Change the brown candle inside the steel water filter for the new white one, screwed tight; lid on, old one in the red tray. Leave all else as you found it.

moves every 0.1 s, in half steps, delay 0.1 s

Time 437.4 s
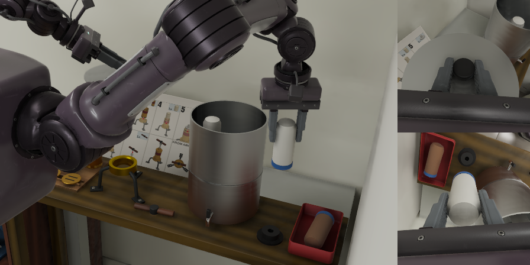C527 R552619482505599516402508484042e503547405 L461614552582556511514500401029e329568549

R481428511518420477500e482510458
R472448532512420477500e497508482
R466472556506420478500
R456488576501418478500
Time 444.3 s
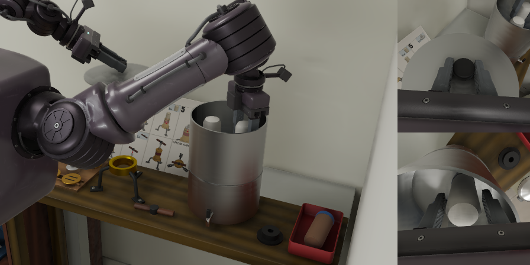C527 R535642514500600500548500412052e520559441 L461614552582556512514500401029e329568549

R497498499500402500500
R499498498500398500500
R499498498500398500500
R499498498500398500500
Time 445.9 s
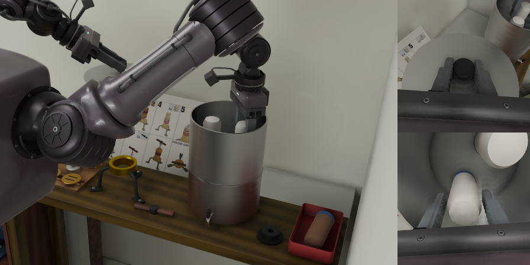C527 R535641514500600500465500594052e515553442 L461614552582556512514500401029e329568548

R497498499502398499500
R498500496500398500500e502504506
R497498499500396500500
R497498499500396500500e501502506
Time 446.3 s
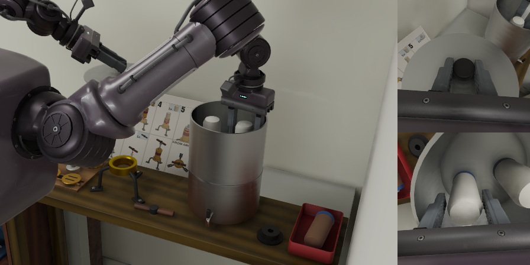C527 R535641514500600500406500533052e515553442 L461614552582556512514500401029e329568548

R497496499500398500500e501502506
R498498496500398500500e502504506
R499498498500398500500e499500507
R497500499500398500500e500502509
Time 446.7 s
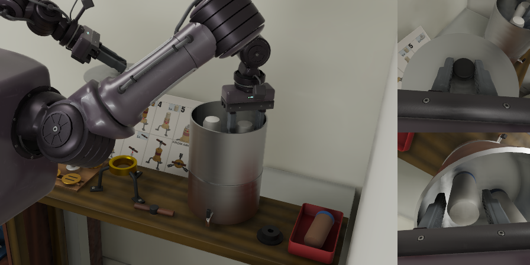C527 R535641514500600500410500457052e516553442 L461614552582556512514500401029e329568548

R497498499500396500500e499500507
R497498497500396500500
R497498499500398500500
R499498498500406500479e486486513
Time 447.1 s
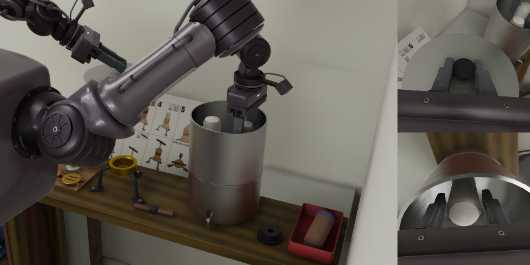C527 R535641514500600500467500406052e514551442 L461614552582556512514500401029e329568548

R499498498500440500500
R499498498500478500500
hold
hold
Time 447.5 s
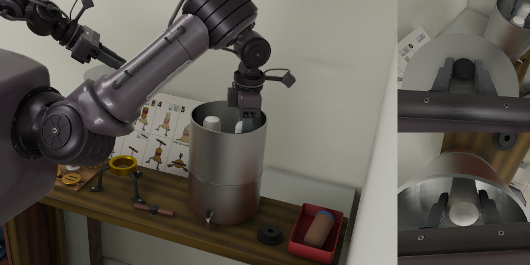C527 R535641514500600500503500400042e513550443 L461614552582556512514500401029e329568548

hold
R498498496500506500500
R498498496500542500500
R498498496500582500500
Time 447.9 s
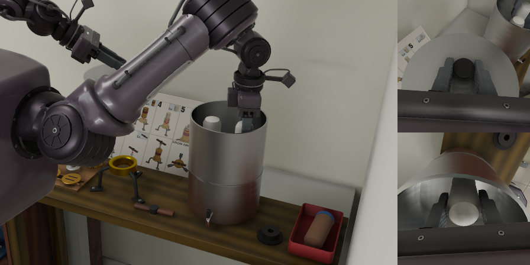C527 R535641514500600500489500401042e513550442 L461614552582556512514500401029e329568548

R497498499500600500500
R497498499500604500500e518522505
R499498498500602500500
R499498498500602500500
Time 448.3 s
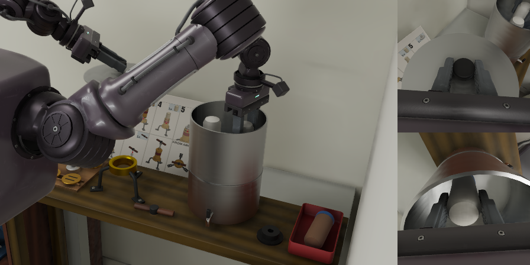C527 R535641514500600500423500436042e517554442 L461614552582556512514500401029e329568548

R499498498500604500500
R499498498500604500500e513520505
R499498498500602500500e505508507
R499498498500602500500
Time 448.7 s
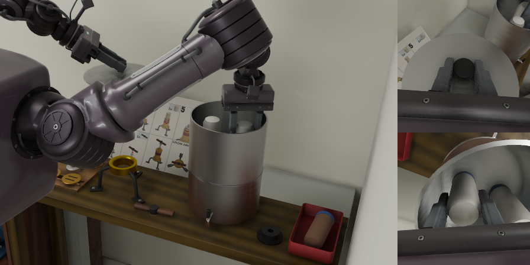C527 R535641514500600500400500509042e519557441 L461614552582556512514500401029e329568548

R499498498499602498500e498500510
R499498498499602498500
R499498498500602500500e500500509
R499498498500604500500e495492509
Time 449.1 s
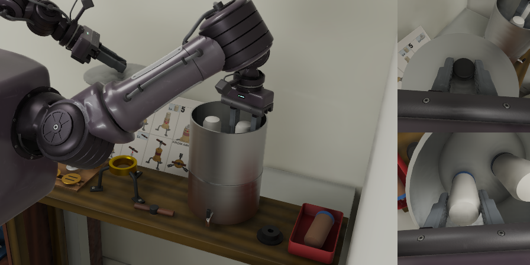C527 R535642514500600500435500576042e519558441 L461614552582556512514500401029e329568548

R499498498499604498500
R501498497499602498500e498498510
R501498497500602500500
R501498497500602500500e498498510
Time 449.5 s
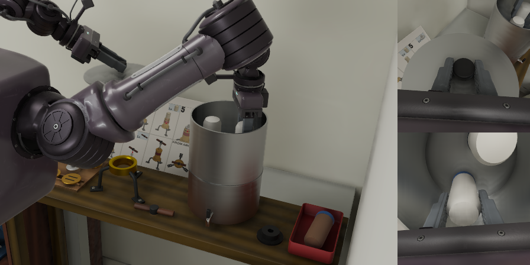C527 R535642514500600500508500600042e519558441 L461614552582556512514500401029e329568549

R499498498500604500500
R499498498500604500500
R499498498500602500500e495496509
R498498496500602500500
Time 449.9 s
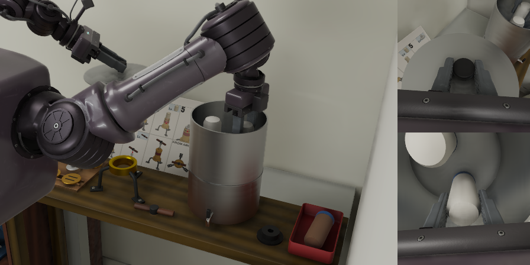C527 R535642514500600500576500565042e519558441 L461614552582556512514500401029e329568549

R498498496500602500500e497496508
R498498496500602500500
R498498496500604500500e500502509
R498498496500604500500e495496509
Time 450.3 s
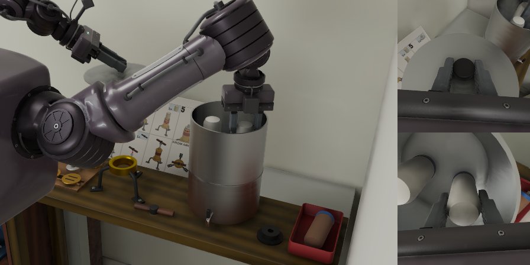C527 R535642514500600500600500492042e519558441 L461614552582556512514500401029e329568548

R498498496500602500500
R498498496500602500500e501500508
R497498497500602500500
R497498497500596500500
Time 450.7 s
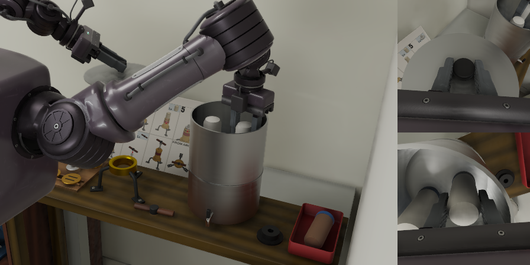C527 R535642514500600500566500425042e520558441 L461614552582556512514500401029e329568549

R497498497500560500500
R497498497500522500500
hold
hold
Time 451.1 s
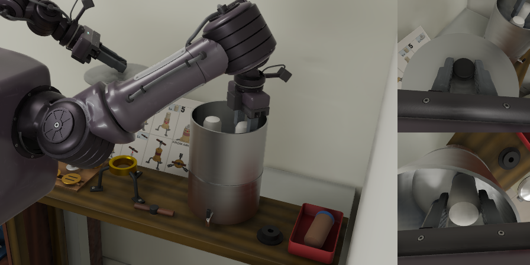C527 R535642514500600500543500410042e520559441 L461614552582556512514500401029e329568549

R497498497500498500510
hold
hold
R497498497500490500500
R497498499500454500500
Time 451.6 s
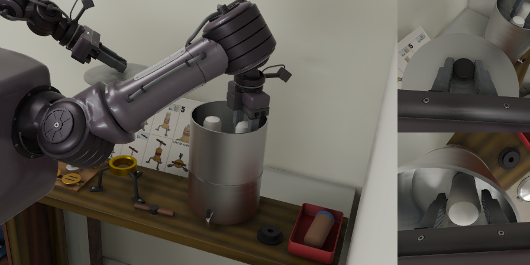C527 R535642514500600500544500410052e520559441 L461614552582556512514500401029e329568549

R498498501500418500500
R498498501500402500500
R499500498500398500500
R498498496500396500500
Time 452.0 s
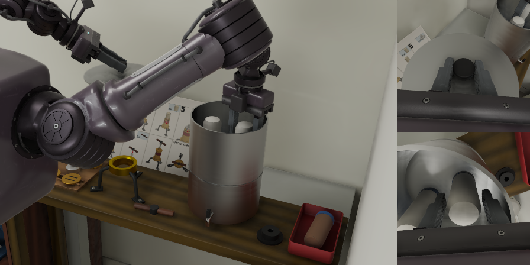C527 R535642514500600500588500452052e518556442 L461614552582556512514500401029e329568549

R498498496500398500500
R497498499500398500500e492492508
R497498499500398500500
R497498499500398500500e501502506
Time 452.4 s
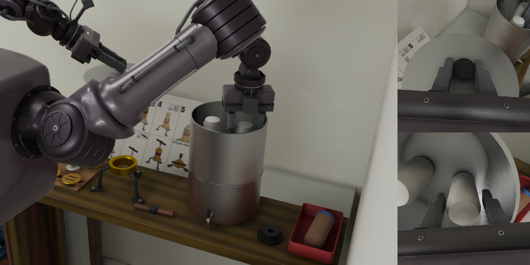C527 R535642514500600500596500528052e516553442 L461614552582556512514500401029e329568549

R497498499500398500500
R499498498500398500500e501504506
R499498498500396500500
R498498496500396500500e502504504
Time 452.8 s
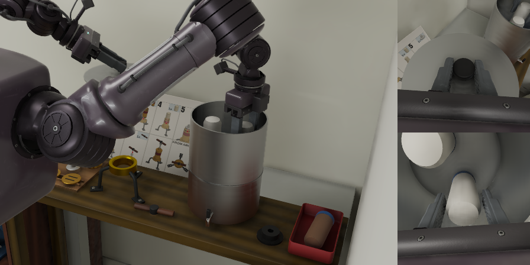C527 R535642514500600500549500587052e515553442 L461614552582556512514500401029e329568548

R497496499500398500500
R497500499500398500500e502504506
R497498499500398500500
R498498496500398500500e503504503
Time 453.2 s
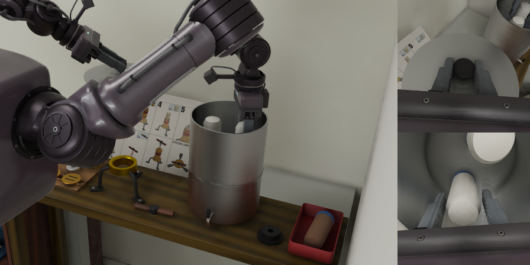C527 R535642514500600500473500596052e515553443 L461614552582556512514500401029e329568548

R497498499500396500500
R498500496500398500500e502504506
R497498499500398500500e502504504
R497498499500398500500e504506505
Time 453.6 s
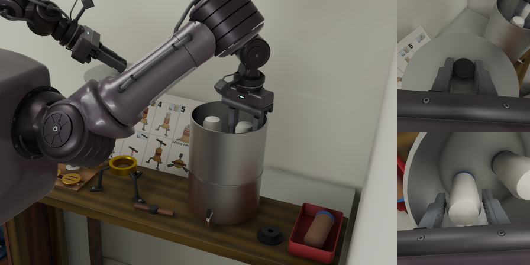C527 R535642514500600500418500557052e516553442 L461614552582556512514500401029e329568549

R499496498500396500500
R499498498500396500500e501502506
R497498499500398500500
R498500496500398500500e502506506
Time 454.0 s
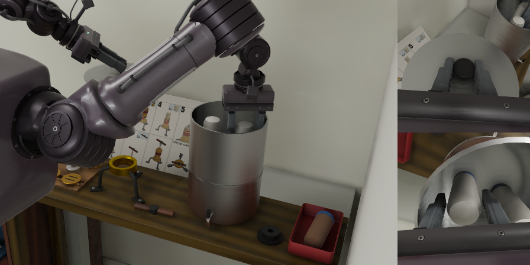C527 R535642514500600500404500473052e515553442 L461614552582556512514500401029e329568548

R497498497500398500500
R499498498500398500500e501500508
R497496499500396500500e501500508
R499500498498398501500
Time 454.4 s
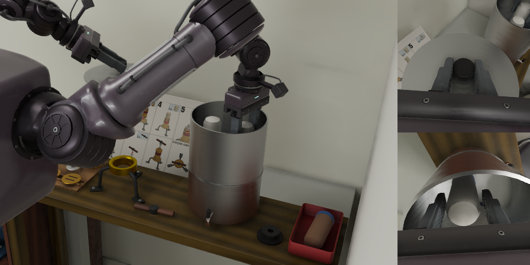C527 R535642514500600500450500413052e516553442 L461613552582556512514500401029e329568549

R499498498500404500480
R497496499500440500500
R497498497500478500500
hold
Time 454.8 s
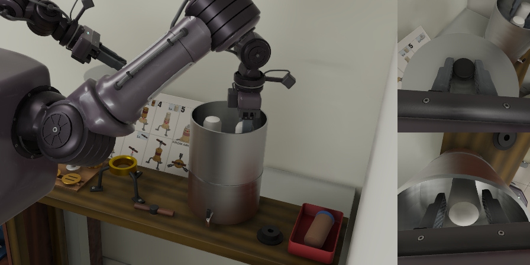C527 R535642514500600500504500400047e513550443 L461614552582556512514500401029e329568549

hold
hold
R499498498500506500500
R499498498500542500500e512516503
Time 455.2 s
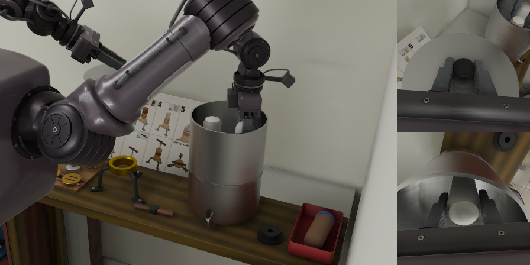C527 R535642514500600500504500400042e513550443 L461614552582556512514500401029e329568549

R499500498500582500500
R499500498500600500500
R499500498500602500500
R499500498500602500500
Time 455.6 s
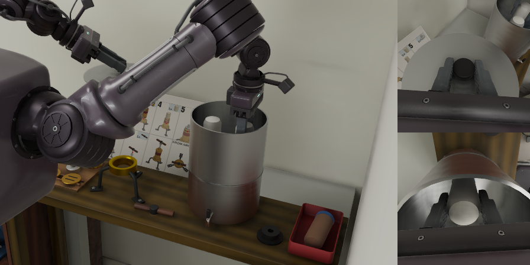C527 R535642514500600500447500415042e517554442 L461614552582556512514500401029e329568548

R499500498502602499500e516522502
R499500498502600499500
R499500498500600500500e504506505
R499498498499602498500
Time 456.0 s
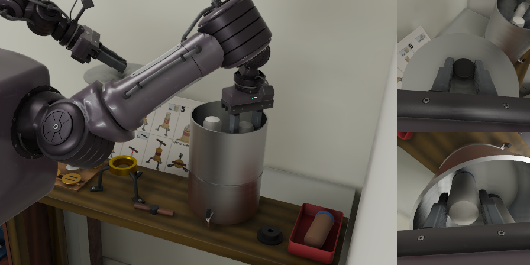C527 R535642514500600500403500476042e519557442 L461614552582556512514500401029e329568549

R497498499499602498500
R499498498499602498500e498500505
R499498498499602498500
R499498498499602498500e496496506
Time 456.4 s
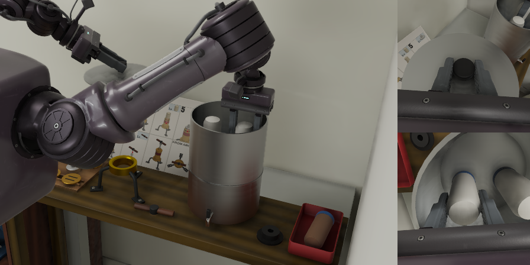C527 R535642514499600500414499551042e520558441 L461614552582556512514500401029e329568548

R499498498499602498500
R497498499499602498500e497496508
R497498499499602498500
R497498499499600498500e498500510
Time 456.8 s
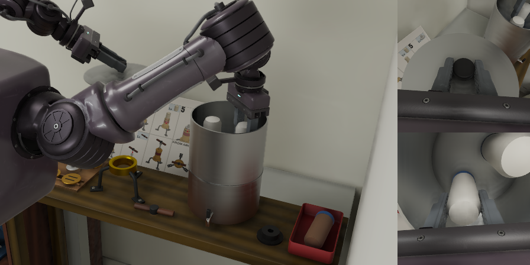C527 R535642514500600500474499597042e520558441 L461613552582556512514500401029e329568549

R497498499499600498500e493494509
R497498499499602498500
R497498499499602498500e500500509
R497498499499602498500e498498510
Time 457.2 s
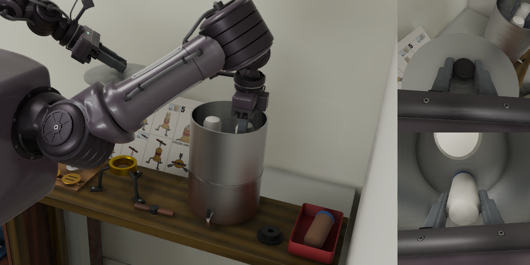C527 R535642514500600501549500587042e519558441 L461614552582556512514500401029e329568548

R497498499500602500500
R497498499500602500500e496496511
R497498499500602500500
R497498499500602500500e496496511
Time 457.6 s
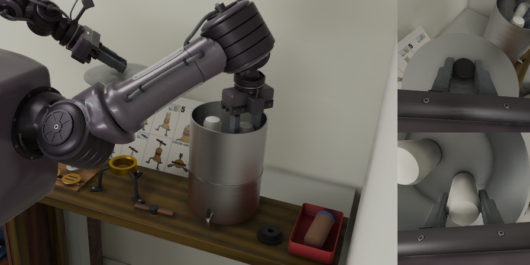C527 R535642514500600501596500529042e519558441 L461614552582556512514500401029e329568548

R497498499500594500500
R497498499500558500500
R497498499500520500500
hold
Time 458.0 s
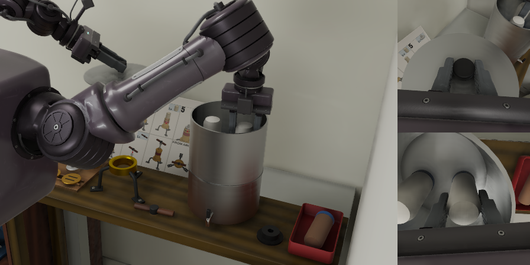C527 R535642514500600500597500475042e519558441 L461614552582556512514500401029e329568548

hold
R497498499500500500510
hold
R497500499
R497500499500492500500
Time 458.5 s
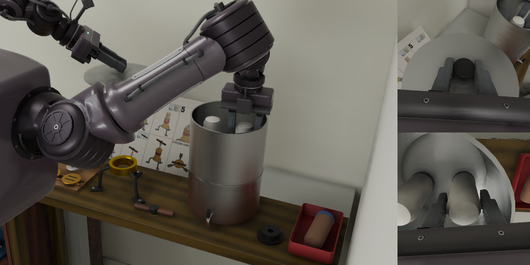C527 R535642514500600500597500474052e519558441 L461614552582556512514500401029e329568548

R499498498498454501500
R498498496500416500500
R497498497500398500500
R497498497500394500500
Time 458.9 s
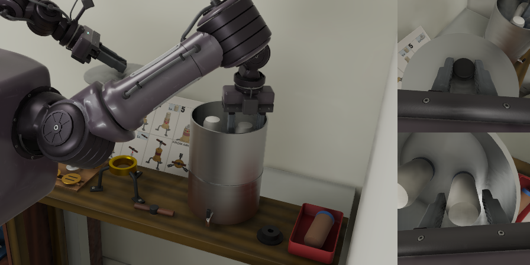C527 R535642514500600500596500527052e517556442 L461614552582556512514500401029e329568548

R497496499500396500500
R497496499500396500500e495494509
R499498498500396500500e501502506
R499500498500396500500e502504506
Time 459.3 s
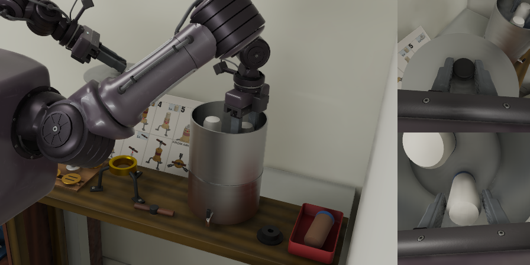C527 R535642514500600500548500588052e516553442 L461614552582556512514500401029e329568548

R497498499500396500500e499500507
R497498499500394500500e501502506
R497498499500394500500e501500506
R499498498500396500500e501502506
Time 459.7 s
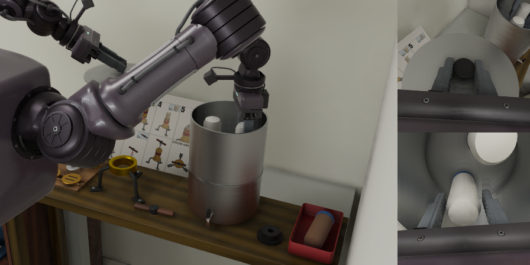C527 R535642514500600500470500596052e516553442 L461614552582556512514500401029e329568548

R498498496500396500500e498500505
R497498497500402500479e502502504
R497498499500438500500
R499498498500478500500
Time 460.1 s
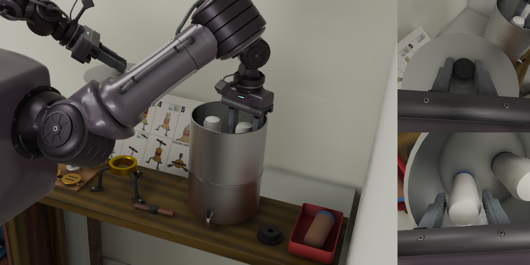C527 R535642514500600500418500557051e516553442 L461613552582556512514500401029e329568549

hold
R497498499
hold
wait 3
R499508498502516499500
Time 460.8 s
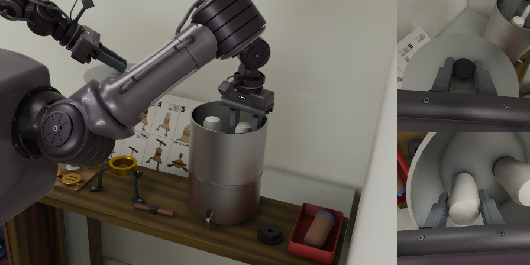C527 R535642514500600500417500556042e516553442 L461614552582556512514500401029e329568549

R499516498502532499500
R499518498502536499500
R499518498502534499500
R499518498502532499500
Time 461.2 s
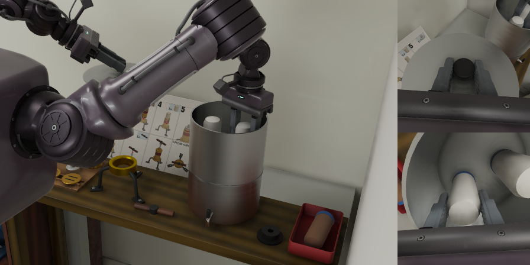C527 R535642514500600500431500572042e517555443 L461613552582556512514500401029e329568549

R499518498502532499500
R499518498502534499500
R499518498502534499500
R499518498502534499500
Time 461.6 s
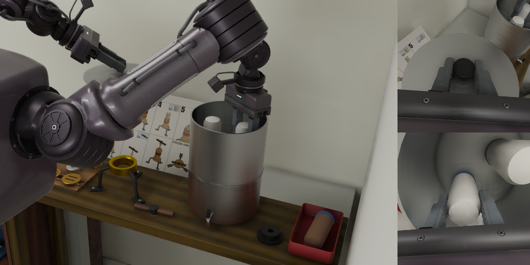C527 R535642514500600500451500587042e518556443 L461614552582556512514500401029e329568549

R499518498502534499500
R499518498502534499500
R499518498502532499500e513520499
R499518498501532497500
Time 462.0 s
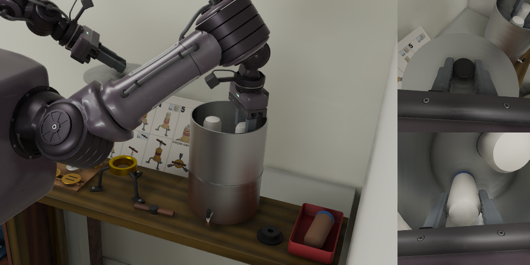C527 R535642514500600500474500597042e519557442 L461614552582556512514500401029e329568549

R499518498501534497500
R499518498501534497500
R499518498499532498500
R499518498499520498500
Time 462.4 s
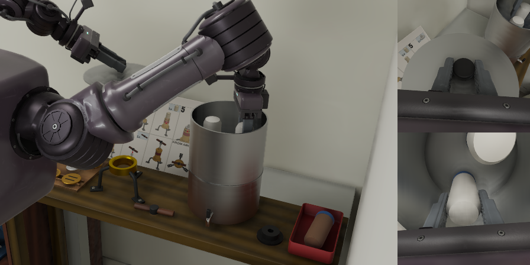C527 R535642514500600500498500600042e520559442 L461613552582556512514500401029e329568549

hold
hold
R499518498499514498500
R499518498499528498500e499498503
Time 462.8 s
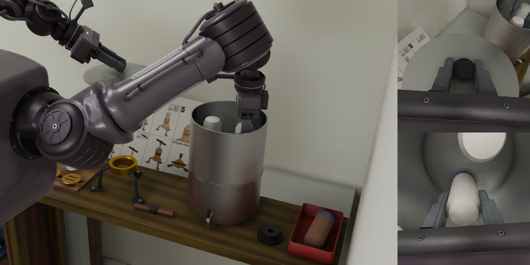C527 R535642514499600500505500600042e520559442 L461613552582556512514500401029e329568549

R499518498499534498500e499498503
R499518498499534498500e503506501
R499518498499534498500
R499518498499532498500
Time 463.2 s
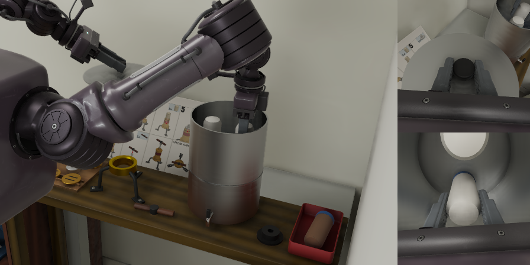C527 R535642514499600500529500596042e519558442 L461614552582556512514500401029e329568549

R499518498499520498500
R499518498499508498500
hold
hold
